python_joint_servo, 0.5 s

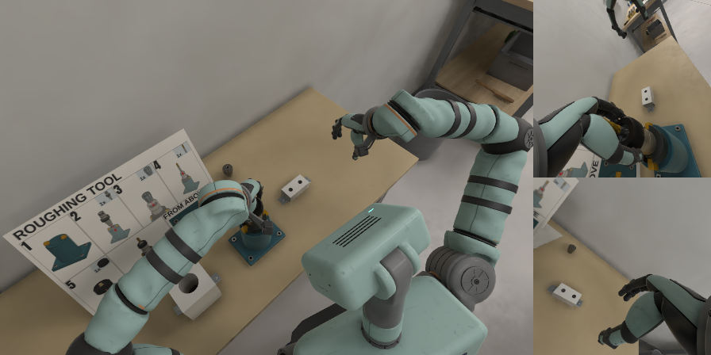R joints 141 76 -69 113 -123 120 -153, 481 -151 247, 0 0 -100, 100 3 0, 60, tips 13 3 105, 20 76 106, 6 76 105. L joints -32 137 94 112 134 -80 55, 457 108 189, 0 0 -100, -78 63 0, 47, tips 13 -8 105, 20 -68 105, 5 -67 106. Torso joints 93. Camera 133 205 816, 51 -21 -83, -43 -90 -3
right.servo_j([2.466, 1.332, -1.197, 1.969, -2.139, 2.090, -2.670])
right.gripper.move(0.060)
right.move_thumb(0.013, 0.003, 0.105)
right.move_index(0.020, 0.076, 0.106)
right.move_middle(0.006, 0.076, 0.105)
left.servo_j([-0.563, 2.398, 1.633, 1.963, 2.346, -1.397, 0.956])
left.gripper.move(0.047)
left.move_thumb(0.013, -0.008, 0.105)
left.move_index(0.020, -0.068, 0.105)
left.move_middle(0.005, -0.067, 0.106)
torso.move(0.093)

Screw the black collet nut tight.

right.servo_j([2.468, 1.330, -1.197, 1.968, -2.140, 2.091, -2.671])
right.move_thumb(0.013, 0.002, 0.105)
left.servo_j([-0.314, 2.544, 1.449, 1.999, 2.313, -1.717, 1.891])
left.gripper.move(0.029)
left.move_thumb(0.014, -0.021, 0.104)
left.move_index(0.019, -0.061, 0.105)
left.move_middle(0.005, -0.060, 0.104)
